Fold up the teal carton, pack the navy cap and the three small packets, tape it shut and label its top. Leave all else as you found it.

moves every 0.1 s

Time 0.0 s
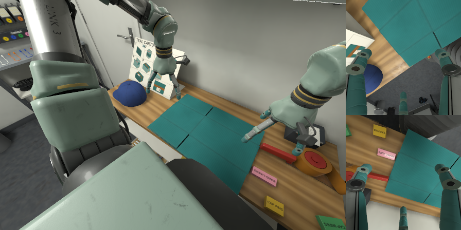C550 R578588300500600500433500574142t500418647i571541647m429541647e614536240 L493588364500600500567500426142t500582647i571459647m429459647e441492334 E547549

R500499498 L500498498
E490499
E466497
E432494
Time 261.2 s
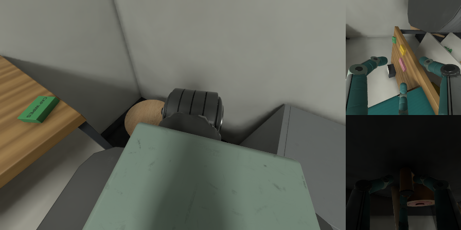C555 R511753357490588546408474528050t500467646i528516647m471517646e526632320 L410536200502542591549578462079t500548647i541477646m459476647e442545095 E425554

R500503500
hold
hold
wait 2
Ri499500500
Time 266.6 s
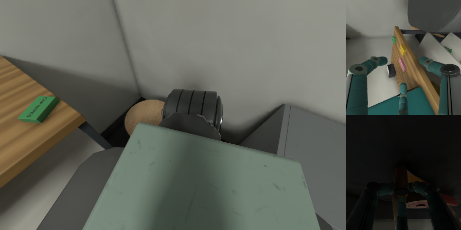C555 R512753347489589544407475527003t500490640i504509641m492500641e530632319 L410536200502542591549578462079t500548647i541477646m459476647e442545095 E425554

R503500492500498500500t499521485i486470478
R503500493501498500500t499521485
R503499492501498500500t499520485
R503499492500498500500t499520486m526491479
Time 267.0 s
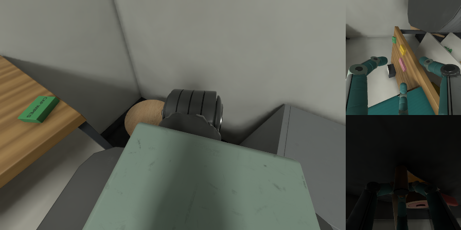C555 R513754344488589543407475526003t500490640i504509641m492500641e531632318 L410536200502542591549578462079t500548647i541477646m459476647e442545095 E425554

R503500492500498500500t499521486
R504500493500498500500t499521485i486470478
R505500493501498500500t499521485
R505500493501498500500t499521485
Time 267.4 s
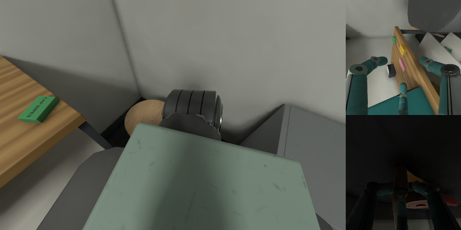C555 R513754342488590543406475525003t500490640i505509641m492500641e532632318 L410536200502542591549578462079t500548647i541477646m459476647e442545095 E425554

R505500493501498500500t499521485m525491479
R505500493500498500500t499521485i486469478
R505500493500497500500t499521485
R506500494t499521485e501500500
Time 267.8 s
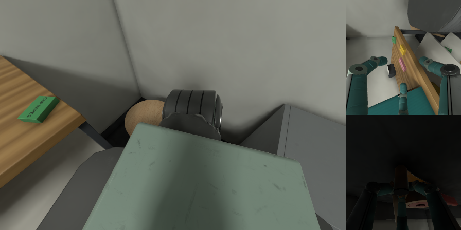C555 R515754340487589543406475523003t500490640i506508642m492500641e534632317 L410536200502542591549578462079t500548647i541477646m459476647e442545095 E425554

R506500494t499522484
R506500494501498500500t499522484
R506500494501498500500t499521485
R507500494t499521485
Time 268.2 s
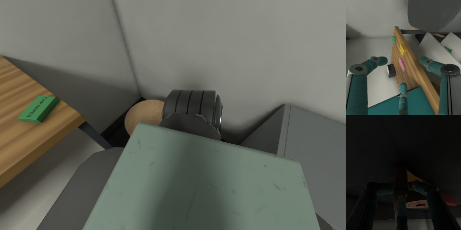C555 R516753338486589543406475521003t500490640i506508642m492500641e534632317 L410536200502542591549578462079t500548647i541477646m459476647e442545095 E425554

R508500494500497499500t499521485
R507500495t499521485
Rt498521485
Rt498521485m525492480
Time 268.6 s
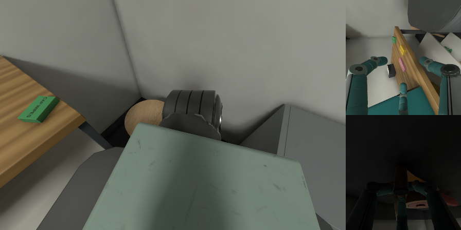C555 R518754337485590542405475519003t500490640i506508642m492500641e535631316 L410536200502542591549578462079t500548647i541477646m459476647e442545095 E425554

Rt498522485
Rt498522485
Rt498522485
Rt498521485
R506500497501499500500t498521485
R514500492501498500500t498522485
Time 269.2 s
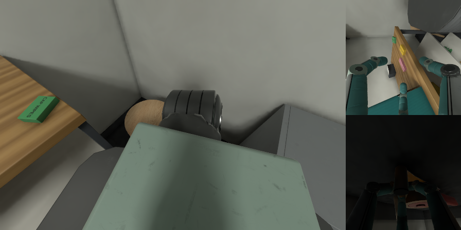C555 R519754336485589542405475519003t500490640i506508642m492500641e536631316 L410536200502542591549578462079t500548647i541477646m459476647e442545095 E425554

R522500488t498522484
R527500486t498521485m525491480
R530500486t498521485
R531500486t498521485
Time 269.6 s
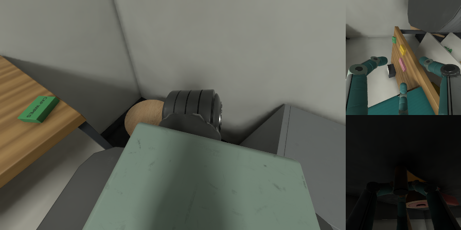C555 R526754332484589542405475518003t500490640i506508642m492500641e539631313 L410536200502542591549578462079t500548647i541477646m459476647e442545095 E425554

R531500486t498521485
R531500487t498521485
R532500488t498521485
R532500488t498521485
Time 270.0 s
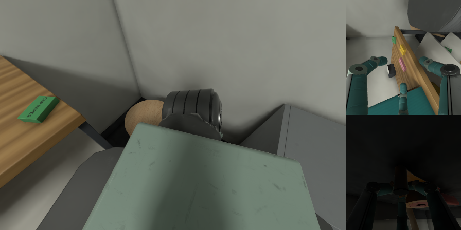C555 R534754328484589542405475517003t500490640i506508642m492500641e543631309 L410536200502542591549578462079t500548647i541477646m459476647e442545095 E425554

R532500488t498521485
R532499488t498521485
R529499490t498521485m524491480
R524500491t498521485
